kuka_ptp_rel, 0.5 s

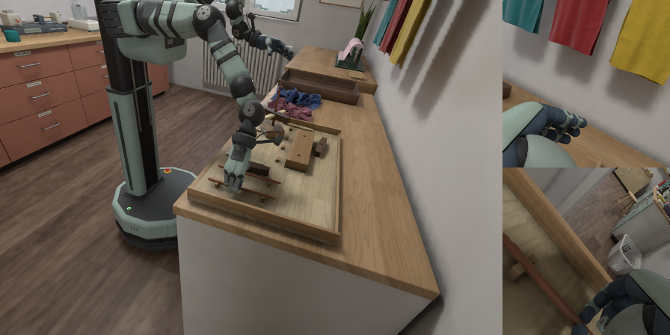R joints 100 -3 -38 65 -1 -35 87, 570 -463 823, 0 0 -100, -1 -100 0, 0, tips 14 30 90, 15 46 92, 5 36 59, -8 34 53. L joints 144 11 37 132 45 54 92, 537 78 1079, 66 -67 -35, -72 -70 -2, 81, tips 13 10 103, 18 -89 104, 3 -89 105, -11 -90 102. Torso joints 709. Base. Camera 699 -964 1255, -16 81 -57, 95 28 12

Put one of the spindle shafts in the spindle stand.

R: PTP_REL {A1 4.04, A2 -1.18, A3 -0.48, A4 3.13, A5 -0.54, A6 -0.45, A7 -1.42}
L: PTP_REL {A1 0.04, A2 -0.02, A3 0.01, A4 0.08, A5 0.09, A6 0.03, A7 0.13}
